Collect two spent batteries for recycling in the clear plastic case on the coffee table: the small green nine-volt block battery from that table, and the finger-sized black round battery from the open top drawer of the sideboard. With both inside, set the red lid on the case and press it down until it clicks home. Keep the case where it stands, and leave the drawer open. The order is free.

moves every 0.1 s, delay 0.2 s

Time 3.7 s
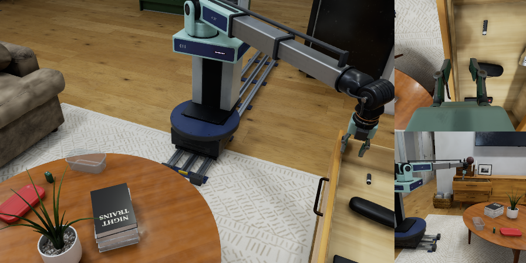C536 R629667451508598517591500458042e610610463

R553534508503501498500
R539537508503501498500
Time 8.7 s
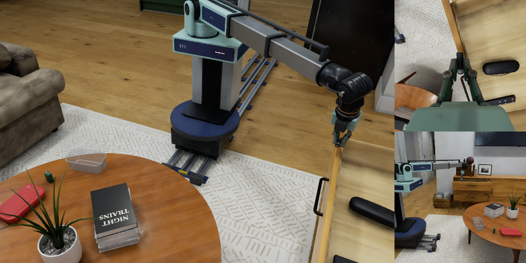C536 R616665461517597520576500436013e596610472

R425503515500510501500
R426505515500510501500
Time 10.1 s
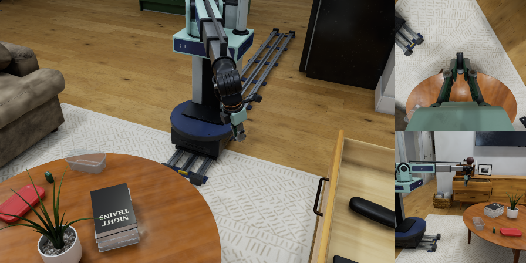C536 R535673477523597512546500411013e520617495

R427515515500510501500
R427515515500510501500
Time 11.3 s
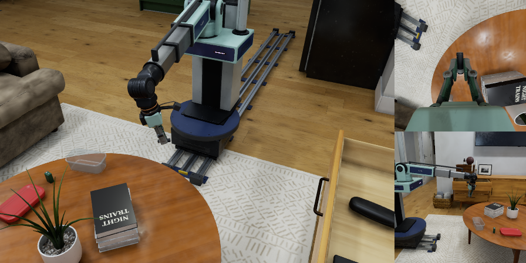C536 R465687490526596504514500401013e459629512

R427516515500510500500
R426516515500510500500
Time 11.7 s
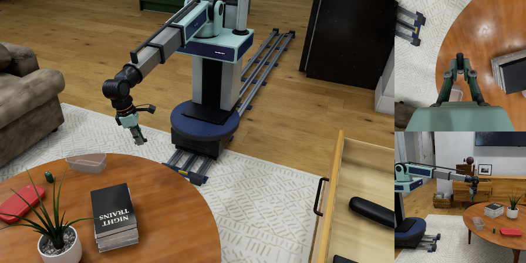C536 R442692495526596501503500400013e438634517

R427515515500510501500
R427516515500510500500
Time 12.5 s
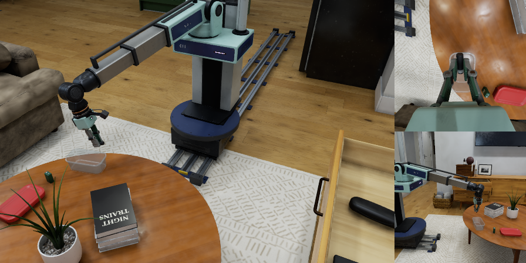C536 R398702503526596495482500402013e399643525

R489516502
R496510501500500500500
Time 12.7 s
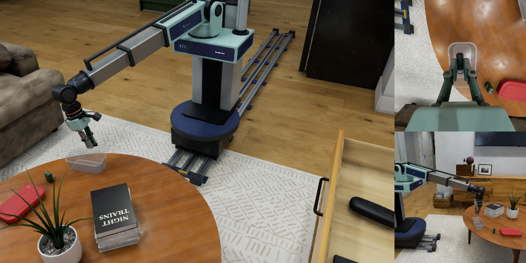C536 R391705505525597495479500402013e393645526

hold
hold
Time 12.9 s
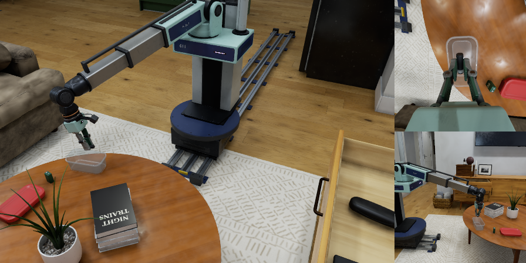C536 R389708505525597494478500402013e391648527

hold
hold
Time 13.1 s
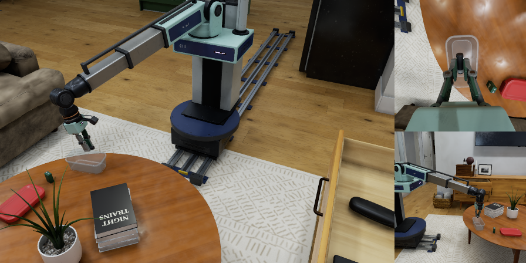C536 R388709505525597494478500402013e390649527

R503508498
R505516496
R507527494500499500500
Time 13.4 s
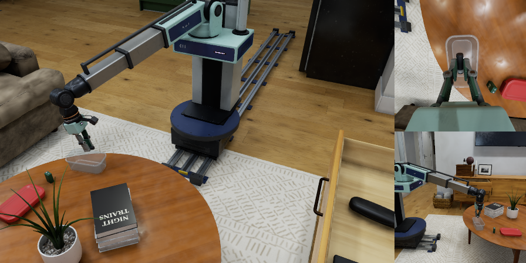C536 R388709505525597494479500402013e390649527

R507533494
R505537495
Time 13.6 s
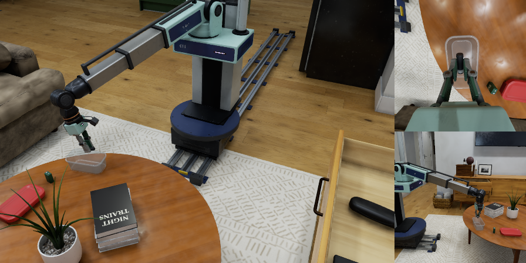C536 R389711505525597494479500402013e391651526

R503537497
R501535499
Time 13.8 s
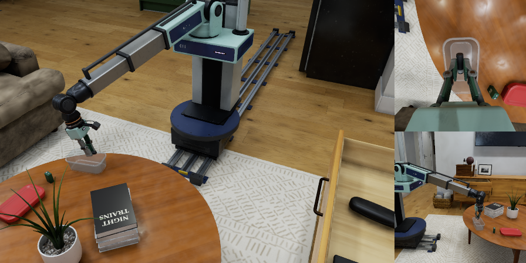C536 R390716504525597495479500402013e392655525

R501530500
R500524500
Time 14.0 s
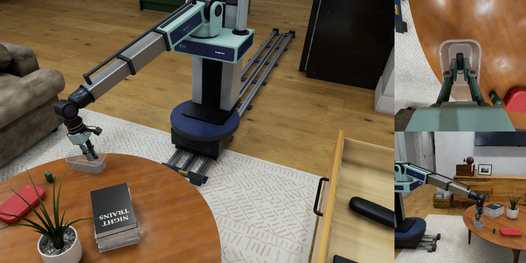C536 R391722503525597495479500402013e392660525

R500518500500500500510
hold
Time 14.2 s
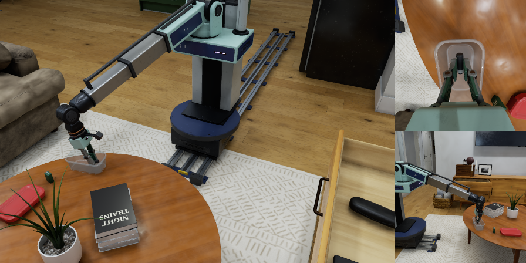C536 R391727503525597495479500402013e392665524

hold
R500502500
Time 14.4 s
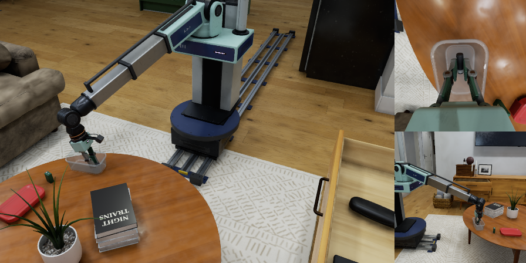C536 R391730503525597495479500402013e392668524

hold
hold
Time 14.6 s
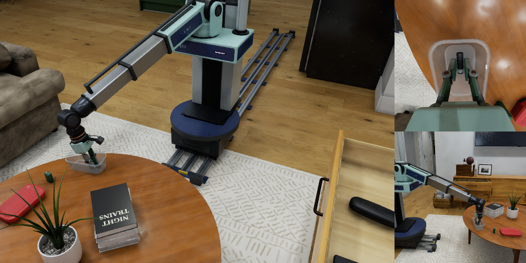C536 R391732503525597495479500402022e392669524

hold
hold
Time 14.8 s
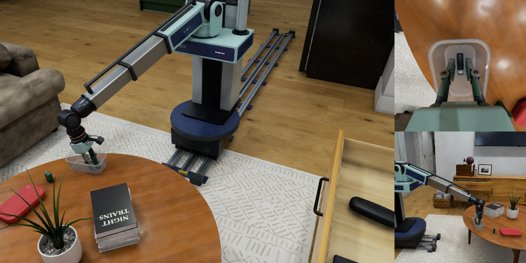C536 R391732503525597495479500402023e392669524

R500486500
R500472500
R499456500500498501500
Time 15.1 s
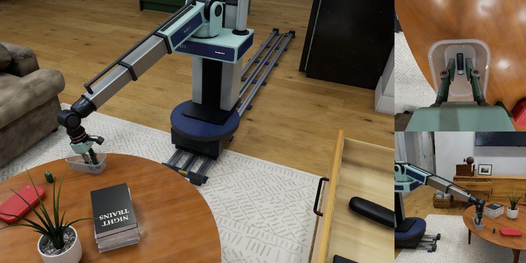C536 R391732503525597495479500402023e392669524

R498449499500496501500
R492451497501490503500
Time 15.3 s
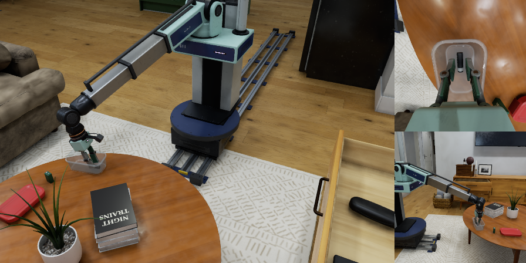C536 R391727503525597495479500402023e392666524

R486459494501483504503
R479469490501478505500
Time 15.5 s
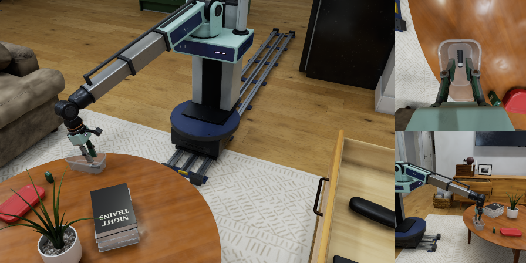C536 R390719503525597495482500402023e392659524

R473476487500476506507
R469482485500476506500
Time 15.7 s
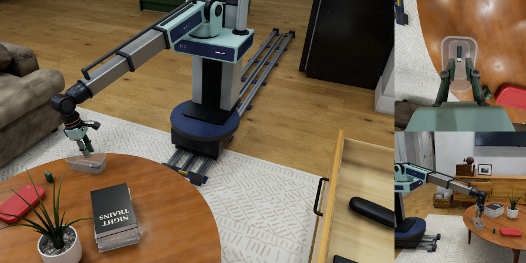C536 R388713502523597498491500400023e392653523

R466486483499475506504
R464491483499475506500
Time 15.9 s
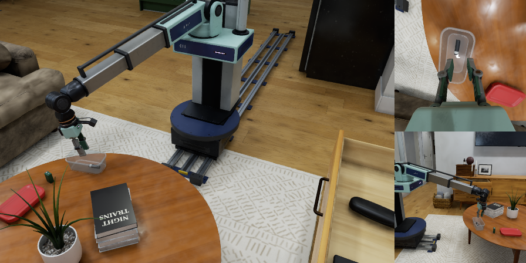C536 R384709500520598501504500400030e389649519

R463494482499475506504
R463496482498475506500
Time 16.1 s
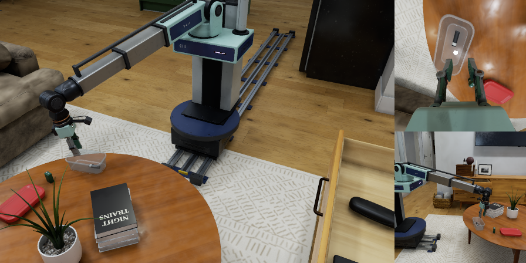C536 R379707497516599503518500402034e386646515

R463497482498475506504
R463499482497475506500
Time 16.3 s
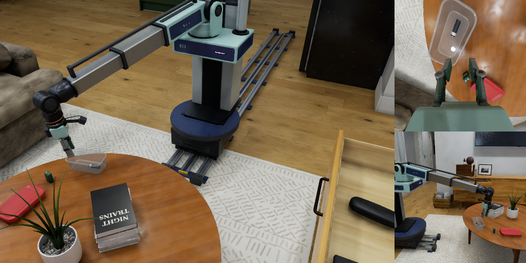C536 R373706495513599504531500405038e383645512

R463501482497475506504
R464504482497475506500
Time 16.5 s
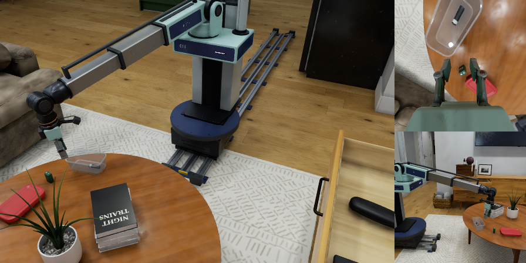C536 R367705492509599504544500410042e379645509

R465507482496476505500
R469514484497479504500
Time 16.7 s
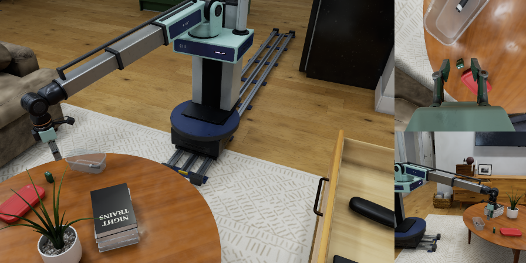C536 R361705489506600503556500417046e375644506

R475520487497484503500
R484522492498490502500
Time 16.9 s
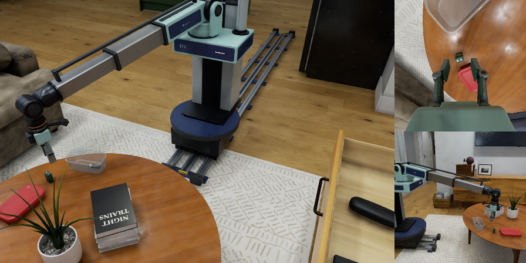C536 R356707486503600502566500425046e372645504

R492520496499495502503
R497514499499498501500
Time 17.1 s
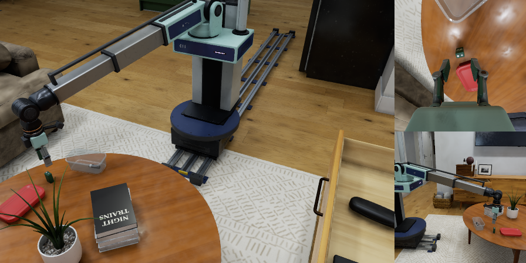C536 R352710484501600501572500431046e368648502

R499510500
hold
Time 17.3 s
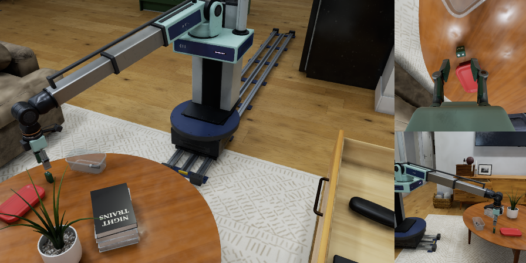C536 R351713483500600500574500433047e367651501

hold
hold
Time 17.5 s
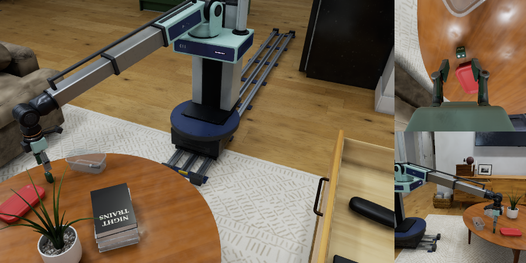C536 R351714483500600500575500433049e367652501

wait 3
R501511499500493500497
R502523499500488500495
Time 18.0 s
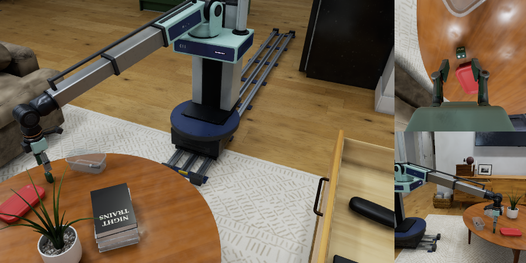C536 R350715483500600500574500433049e367653502

R502533499500486500500
R501536499500488500500
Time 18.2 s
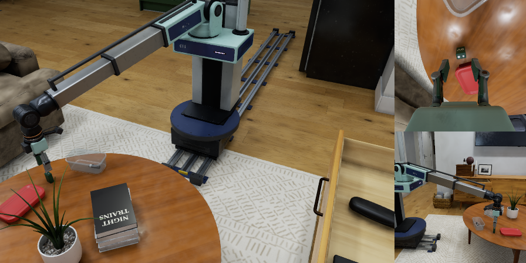C536 R351716483500600500576500436049e367653502

R501532500500492500500
R500526500
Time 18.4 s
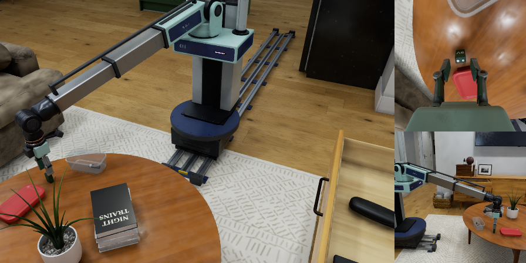C536 R351721483500600500581500442044e367658501

R500517500
R500510500
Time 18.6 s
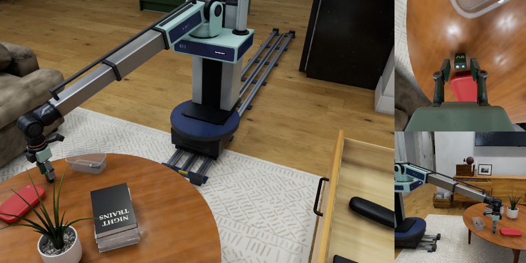C536 R351727483500600500584500446044e367663501

R500505500
R500502500
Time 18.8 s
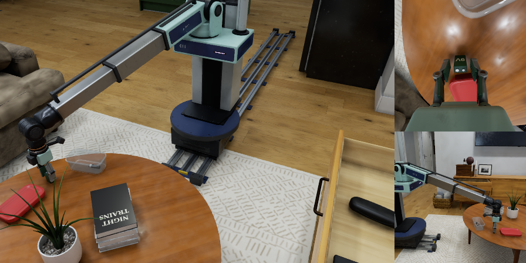C536 R351729483500600500584500446044e367666501

hold
hold
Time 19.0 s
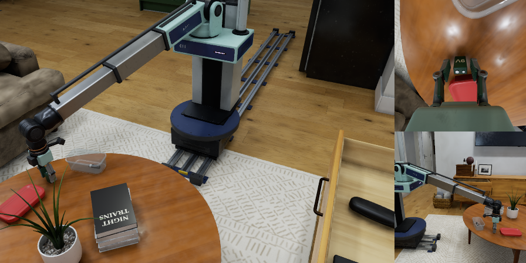C536 R351730483500600500584500446044e367667501

hold
R500500500500500500460
R500500500500500500460
R500500500500500500460
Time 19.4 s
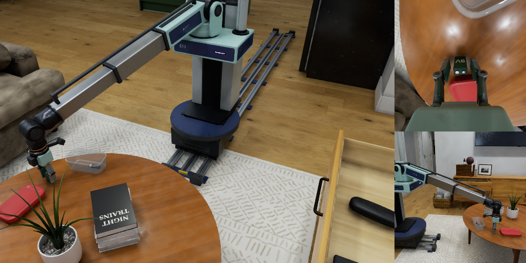C536 R351730483500600500584500446044e367667501

hold
R500500500500500500471
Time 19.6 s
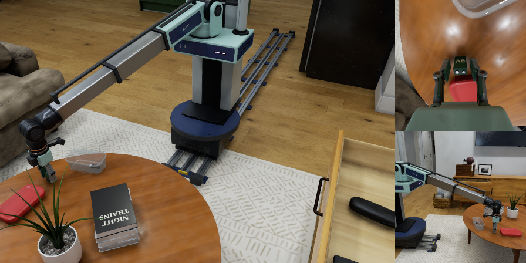C536 R351730483500600500584500446038e367667501

hold
hold
